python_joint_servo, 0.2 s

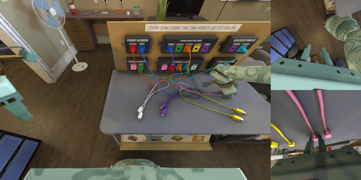R joints 107 54 -134 81 -142 97 -75, 484 -560 16, -11 -66 -75, 99 -16 -1, 16. L joints 145 75 -113 140 -110 135 -21, 272 317 233, -17 12 -98, -58 -81 0, 34. Torso joints 307. Base. Head 0 51. Camera 154 0 476, 63 0 -78, 0 -100 0
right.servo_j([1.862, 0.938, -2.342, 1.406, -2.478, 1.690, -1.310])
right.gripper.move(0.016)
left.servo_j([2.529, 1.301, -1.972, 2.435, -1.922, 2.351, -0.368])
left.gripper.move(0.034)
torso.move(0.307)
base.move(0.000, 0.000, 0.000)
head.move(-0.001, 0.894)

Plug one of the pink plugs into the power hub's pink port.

right.servo_j([1.888, 0.932, -2.348, 1.438, -2.483, 1.723, -1.307])
right.gripper.move(0.000)
left.servo_j([2.530, 1.303, -1.973, 2.435, -1.924, 2.352, -0.370])
head.move(0.001, 0.893)
